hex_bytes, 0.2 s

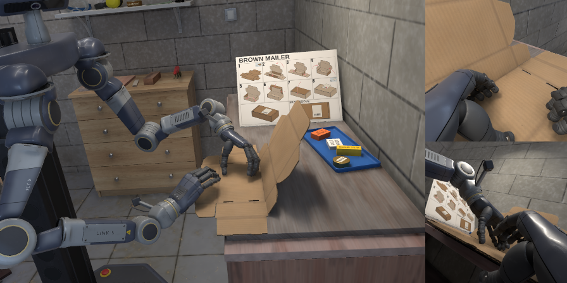R -70 544 891, 57 46 68, 41 -88 24, 62, tips 15 8 124, 21 85 126, 4 86 125, -13 86 122, -28 88 109. L 29 530 939, -14 83 -54, -89 13 44, 70, tips 16 -5 124, 21 -89 125, 4 -89 125, -13 -90 121, -27 -91 109. Base. Camera 1390, -4 41 91, 100 9 0

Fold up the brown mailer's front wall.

7FA8028078008008005B28008008008008008008008008008008008008008008008008008008008008004637EF8077FC800800800800800800812803805800800800800800800
